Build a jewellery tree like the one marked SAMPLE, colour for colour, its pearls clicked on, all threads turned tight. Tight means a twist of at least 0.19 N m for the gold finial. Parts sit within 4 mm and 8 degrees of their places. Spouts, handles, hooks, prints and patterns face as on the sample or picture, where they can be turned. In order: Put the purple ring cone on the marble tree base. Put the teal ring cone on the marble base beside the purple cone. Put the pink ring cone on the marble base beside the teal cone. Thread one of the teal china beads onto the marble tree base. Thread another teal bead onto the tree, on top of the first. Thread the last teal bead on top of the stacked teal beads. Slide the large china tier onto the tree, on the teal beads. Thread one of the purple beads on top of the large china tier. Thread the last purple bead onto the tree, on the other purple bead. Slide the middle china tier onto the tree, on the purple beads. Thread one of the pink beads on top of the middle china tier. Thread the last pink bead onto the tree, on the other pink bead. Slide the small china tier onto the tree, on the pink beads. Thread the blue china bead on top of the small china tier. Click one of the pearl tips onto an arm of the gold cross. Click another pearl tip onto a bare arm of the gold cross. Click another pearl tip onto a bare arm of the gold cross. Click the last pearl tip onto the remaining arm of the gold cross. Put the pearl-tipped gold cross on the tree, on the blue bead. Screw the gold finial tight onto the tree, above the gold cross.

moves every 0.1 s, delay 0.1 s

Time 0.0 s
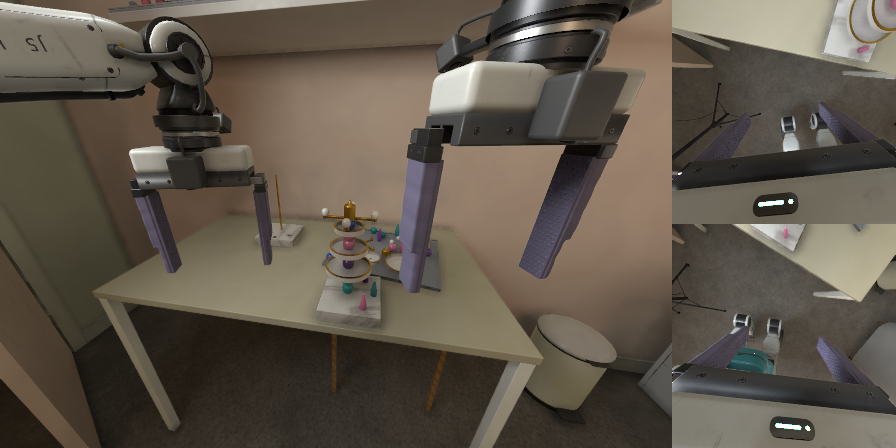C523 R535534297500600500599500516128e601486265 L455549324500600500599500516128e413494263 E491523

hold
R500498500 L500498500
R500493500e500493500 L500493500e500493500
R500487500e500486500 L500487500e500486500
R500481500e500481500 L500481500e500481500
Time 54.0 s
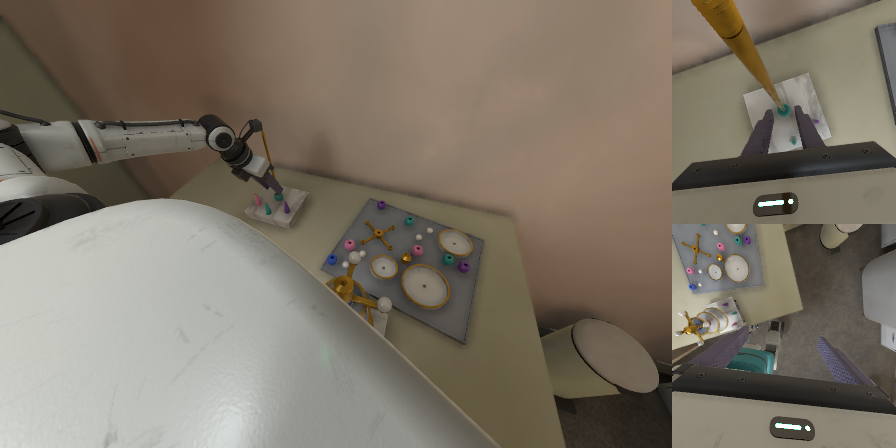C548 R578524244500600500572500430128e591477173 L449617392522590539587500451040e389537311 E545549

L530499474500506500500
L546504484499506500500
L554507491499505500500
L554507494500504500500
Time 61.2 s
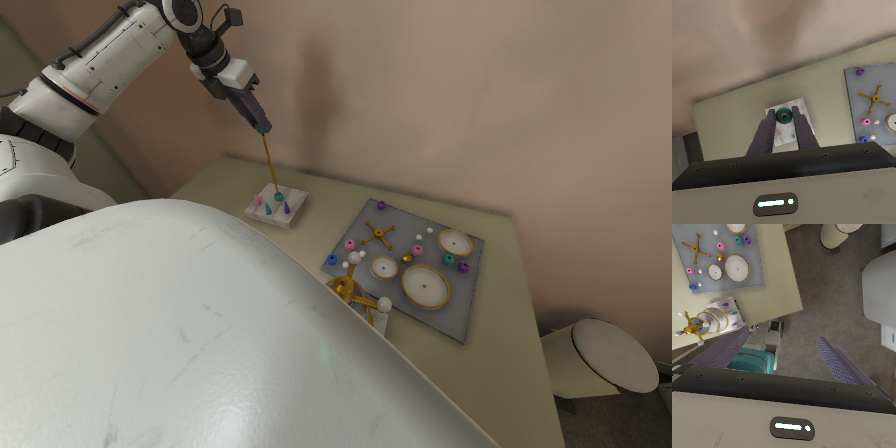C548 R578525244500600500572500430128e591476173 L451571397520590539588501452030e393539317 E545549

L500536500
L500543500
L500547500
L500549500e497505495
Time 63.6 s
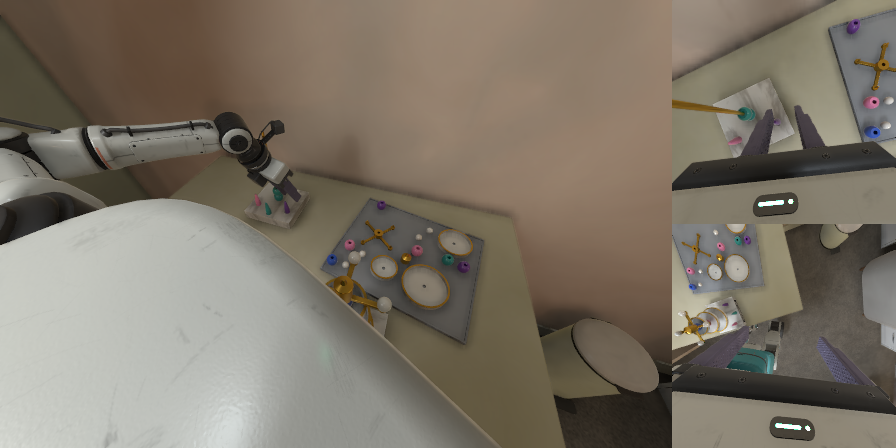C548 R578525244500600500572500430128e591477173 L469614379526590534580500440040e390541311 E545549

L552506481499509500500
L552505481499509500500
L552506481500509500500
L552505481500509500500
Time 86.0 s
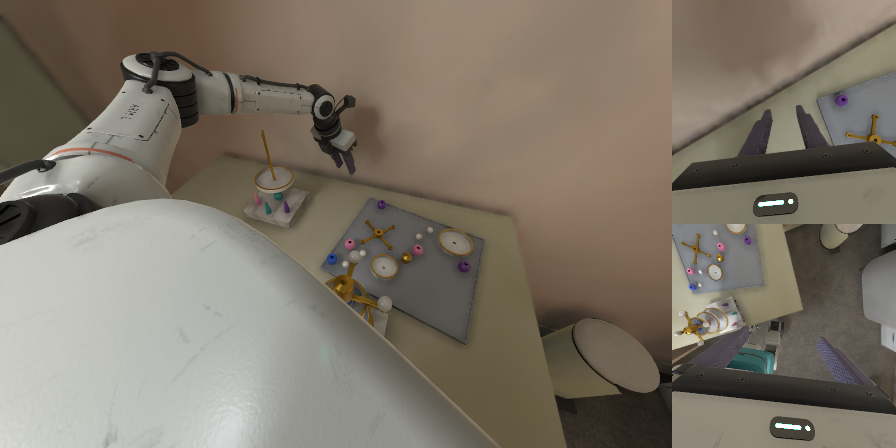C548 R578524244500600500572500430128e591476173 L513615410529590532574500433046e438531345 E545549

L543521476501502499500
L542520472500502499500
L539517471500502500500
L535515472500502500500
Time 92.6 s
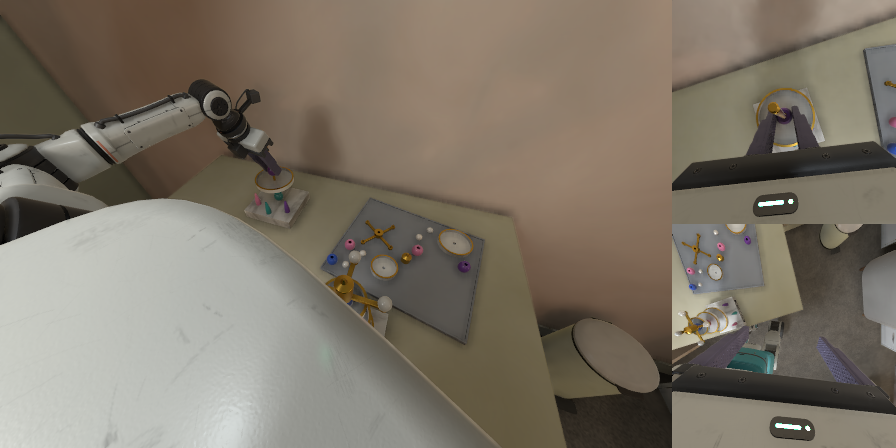C548 R578524244500600500572500430128e591476173 L451605397521590539588500452030e391548311 E545549

L500508500
L500504500
hold
hold
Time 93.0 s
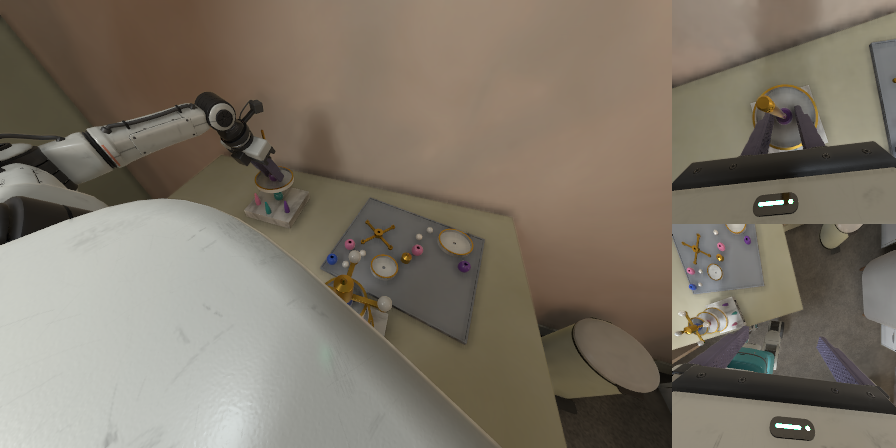C548 R578524244500600500572500430128e591476173 L451609397521590539588500452040e391547311 E545549

hold
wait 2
L498494495
L496487489
L499481480500501500500
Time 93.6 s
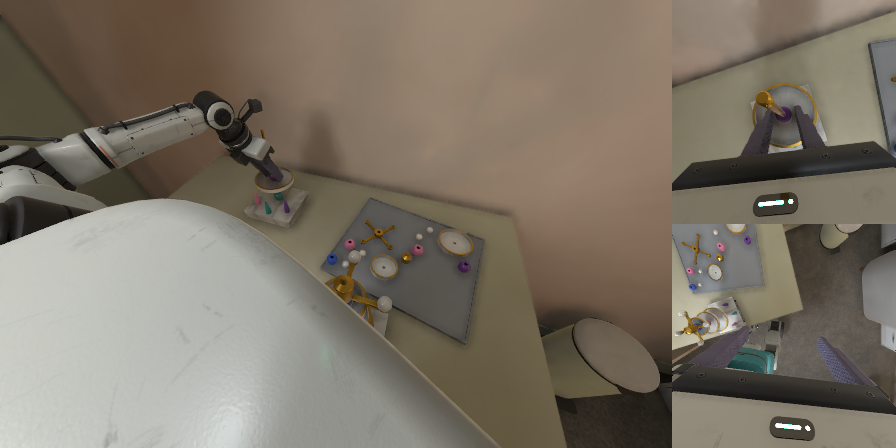C548 R578524244500600500572500430128e591476173 L450607395521590539588500452040e390548311 E545549

L506478473
L522485471499502500500e498505495
L538495473499503500500e504497508
L546504477500503500500e508489517
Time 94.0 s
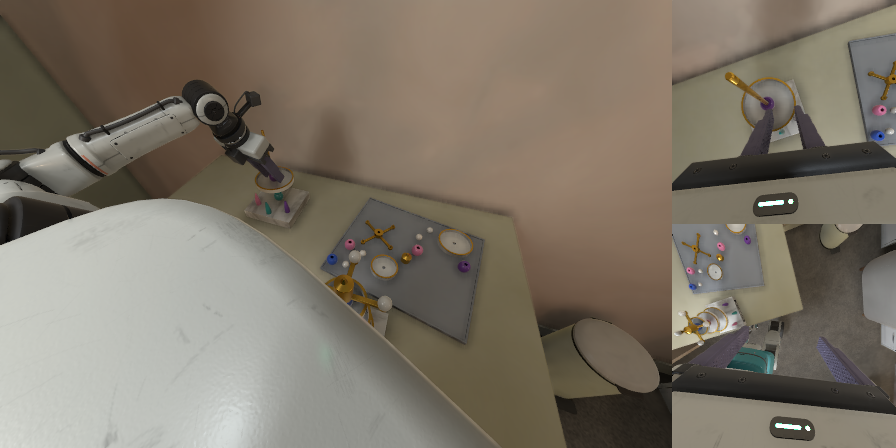C548 R578524244500600500572500430128e591476173 L457600384522590538587500450040e388551306 E545549

L547509480500503500500
L548510482499503499500
L548510482499503499500
L548511482500503500500
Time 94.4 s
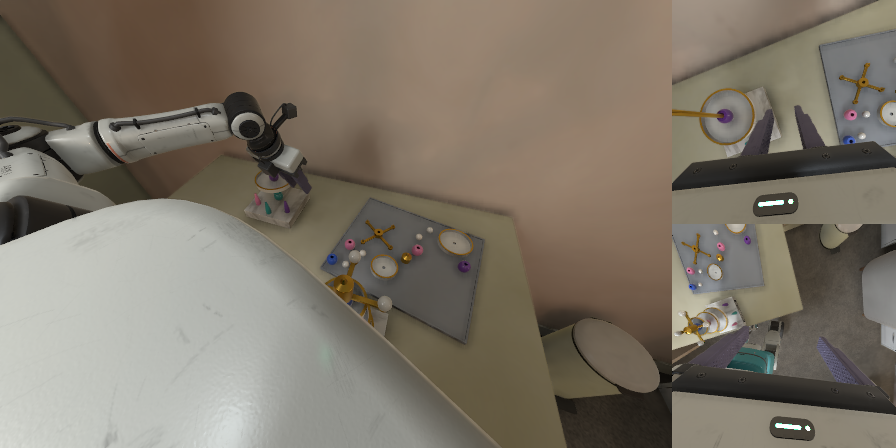C548 R578524244500600500572500430128e591476173 L478604376523590537585500447040e393543316 E545549

L548511482500503500500
L548511482500503499500e536479532
L548510482500503499500e540486530
L548510482499503499500
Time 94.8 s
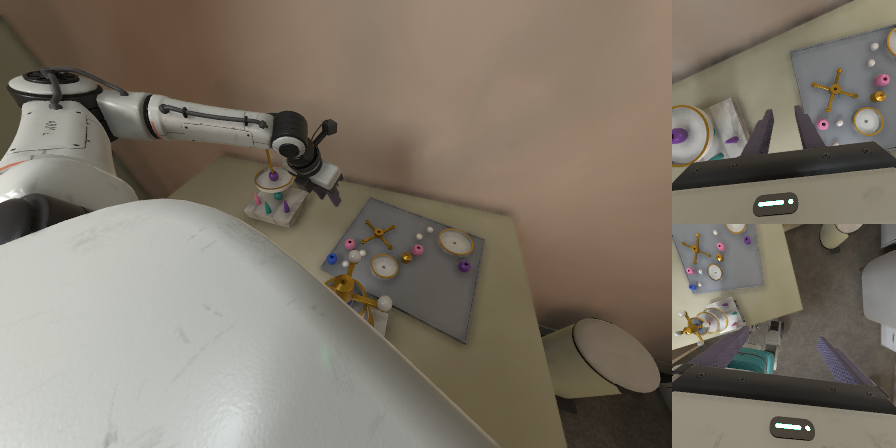C548 R578524244500600500572500430128e591476173 L499608368524590537582501443040e407532331 E545549

L548511483499503499500
L548510483500503499500
L548510483500503500505
L548510482500503500500e554496513
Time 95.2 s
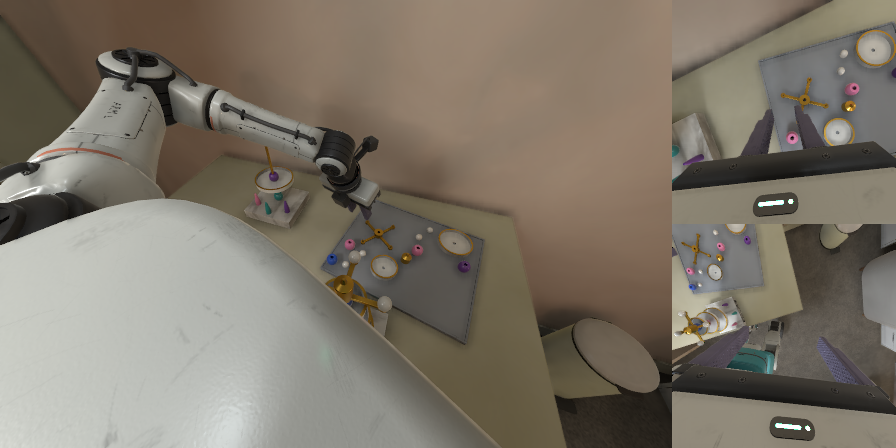C548 R578524244500600500572500430128e591476173 L520613360526590535580500440040e428529342 E545549

L547510482500503499500e554497508
L547510482500503499500
L547510482500503500500
L547510481500503500500
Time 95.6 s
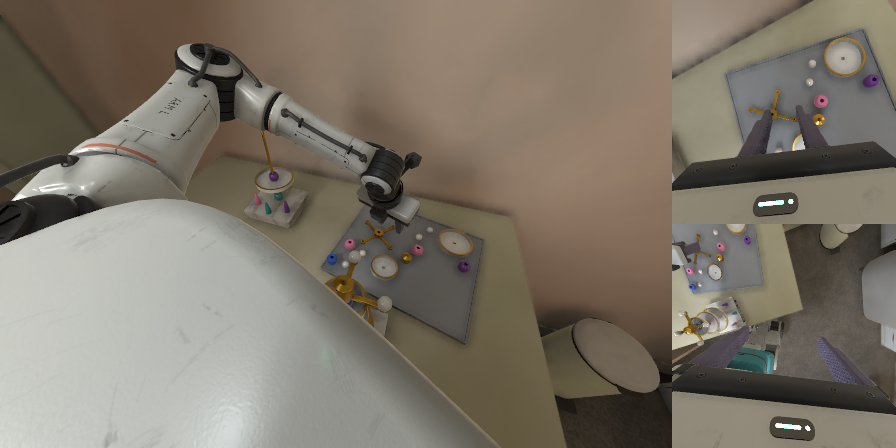C548 R578524244500600500572500430128e591476173 L541618352527590534577500437045e452528346 E545549

L547509480500503499500e547506494
L547508480500503499500e548505490
L547508479500503499500
L547508478500503499500
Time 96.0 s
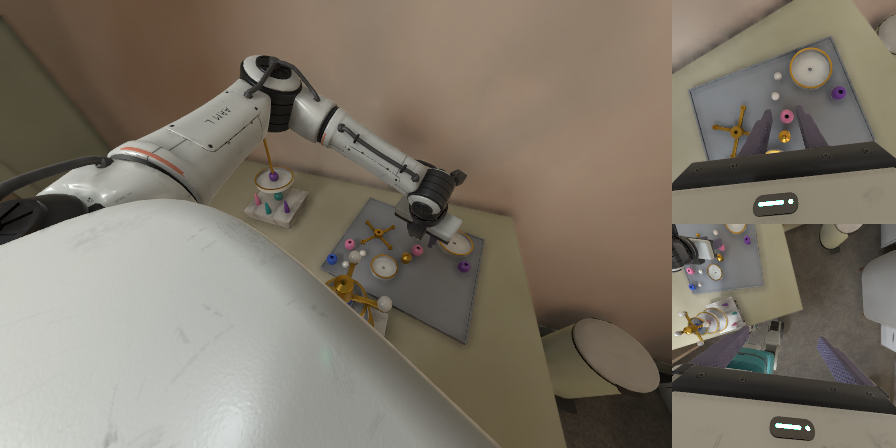C548 R578524244500600500572500430128e591476173 L565623343529590532574500433045e479532342 E545549

L545508479500503500500
L543507480500503500500
L540506481e534507479
L530505485501502499500
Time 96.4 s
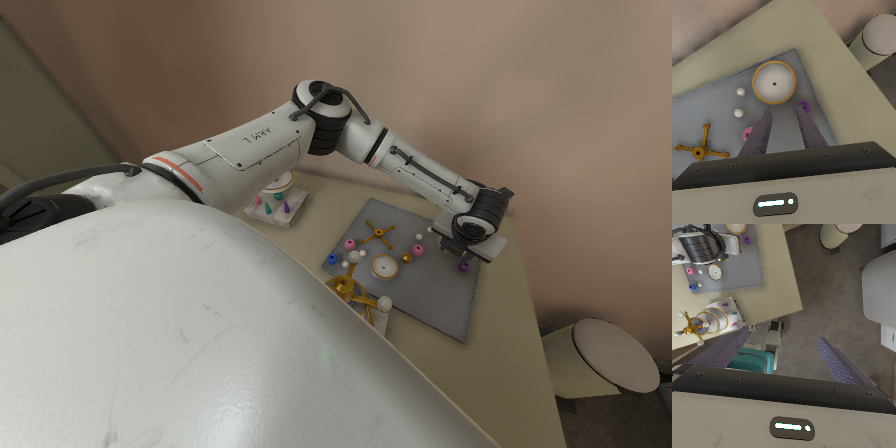C548 R578524244500600500572500430128e591476173 L582626335530590531572500431045e493537336 E545549

L519503491
L509502496
L503500499
hold
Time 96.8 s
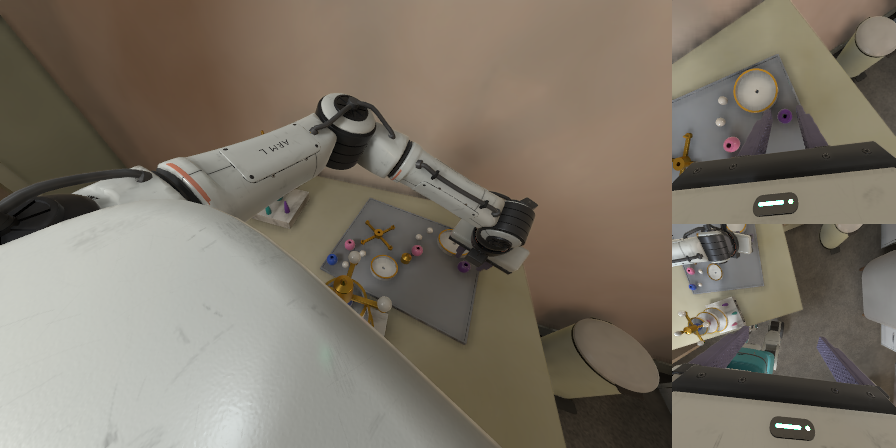C548 R578524244500600500572500430128e591476173 L589627331531590531571500430045e502539330 E545549

hold
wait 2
L500508500
L500516500
L500519500
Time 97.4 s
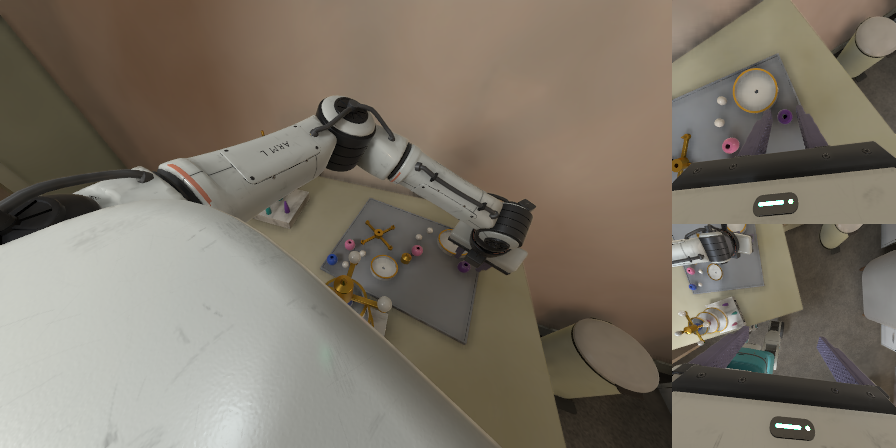C548 R578524244500600500572500430128e591476173 L589630331531590531571500430045e502540330 E545549

L500516500500500500479
L500510500
L500505499
hold
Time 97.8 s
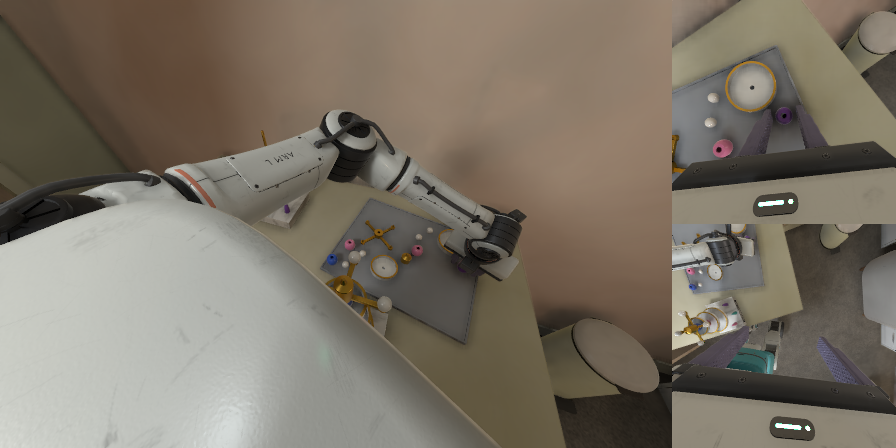C548 R578524244500600500572500430128e591476173 L589635331531590531571500430044e503544329 E545549

hold
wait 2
L500500500499500500493
L500500500500500500504
hold
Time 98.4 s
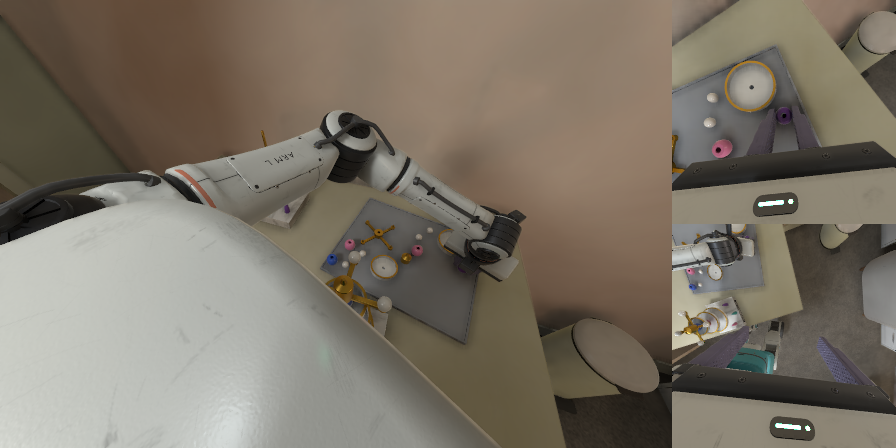C548 R578524244500600500572500430128e591476173 L589636331531590531571500430030e502544329 E545549

L500500500
L499496501
L498488501
L491479505e489482510
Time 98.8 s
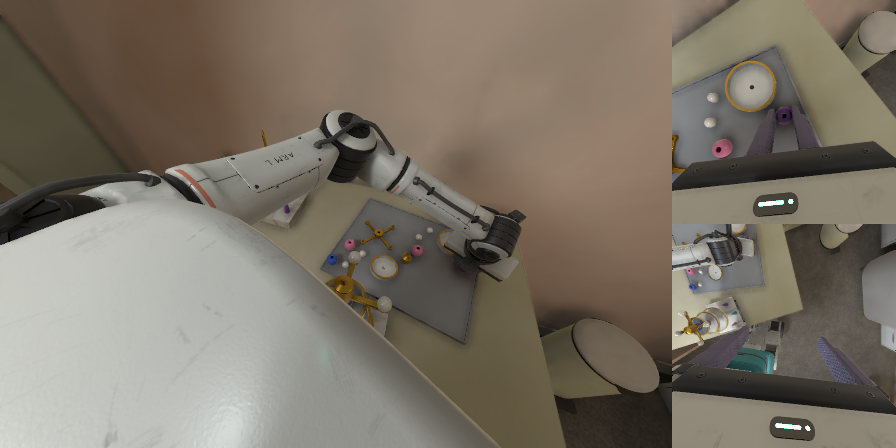C548 R578524244500600500572500430128e591476173 L589635331531590531571500430030e502544329 E545549

L478473510499499500500
L467471516499498500500
L461473519500497500500
L457475521500497501500e459480520
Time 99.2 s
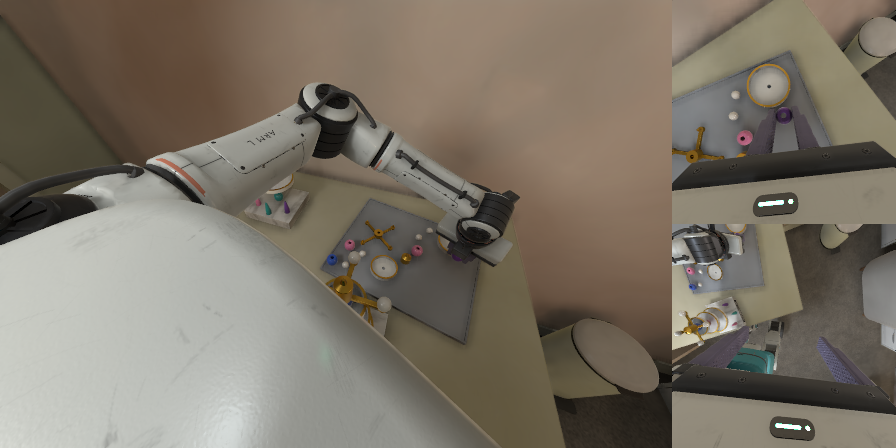C548 R578524244500600500572500430128e591476173 L578623336531590532572499431030e489534338 E545549

L456477521500497501500e457480517
L455478522500497501500e455483514
L455478522500497501500e454486511
L456478522500497501500e452487508
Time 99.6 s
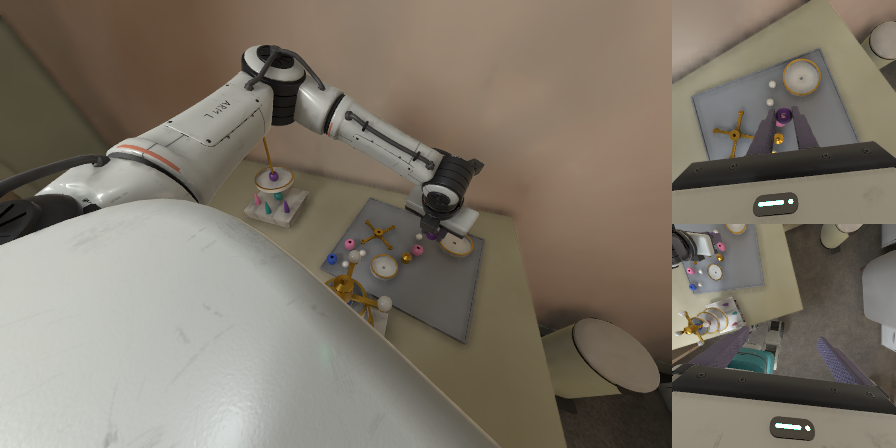C548 R578524244500600500572500430128e591476173 L559612346529590533575500434030e469526345 E545549

L456477522500497500500e452488504
L455478522
L456478521500498501500
L456477521500497501500
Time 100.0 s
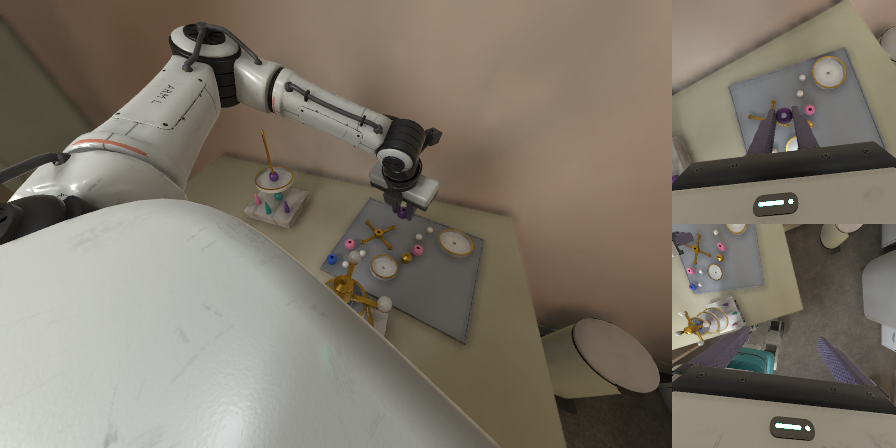C548 R578524244500600500572500430128e591476173 L542603354529590534577499436030e451523346 E545549

L456477522500497501500
L456478522500497500500
L456478521500497500500
L457477521500497501500
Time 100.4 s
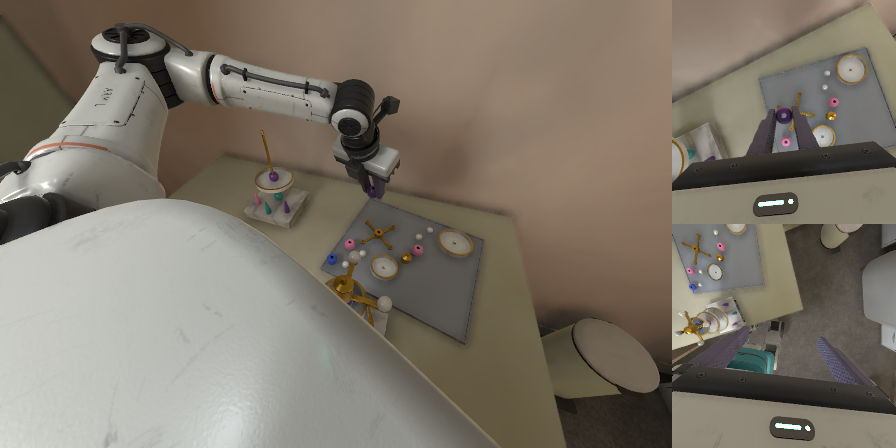C548 R578524244500600500572500430128e591476173 L522593363527590535580499440030e429524342 E545549

L457477522500497501500
L456478522500497501500
L456478521500497500500
L457478521501497500500
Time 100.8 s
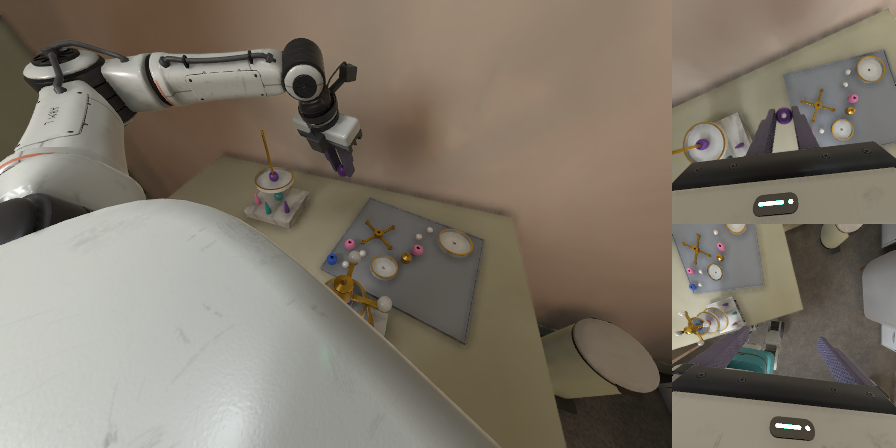C548 R578524244500600500572500430128e591476173 L503584372525590535582500443030e412528334 E545549

L456478522501497501500
L456478522500497501500
L456478522500497500500
L455480522500497500500
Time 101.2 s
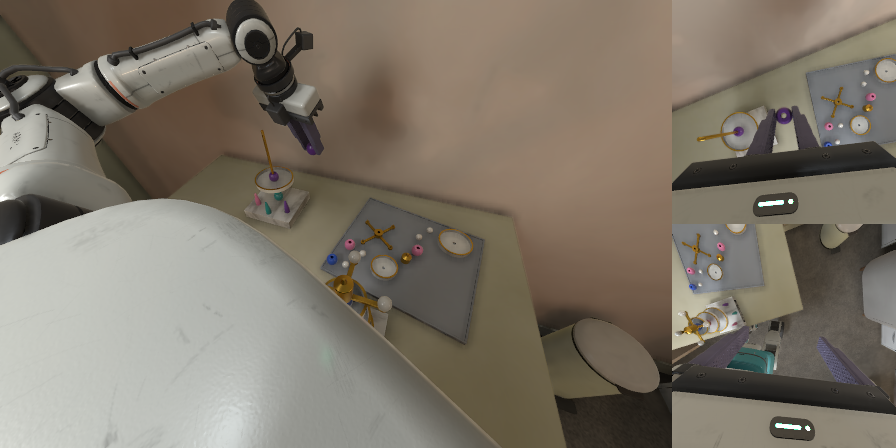C548 R578524244500600500572500430128e591476173 L483574381524590537584500446030e402533326 E545549

L454482522500497501500
Re500500501 L455487522500497501500e493511493
L457492522501497501500
L464497519501497500500
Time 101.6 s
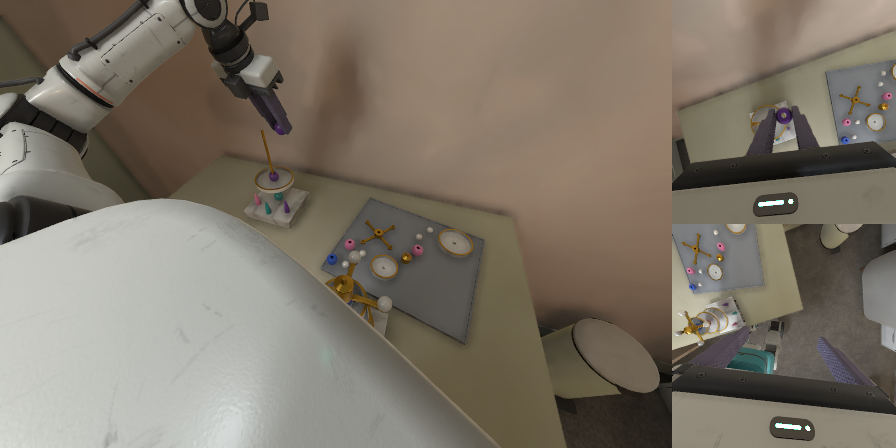C548 R578524244500600500572500430128e591476173 L463566391522590537586499449030e397537321 E545549

L473501513
L484502507
L494501503500499501500
hold
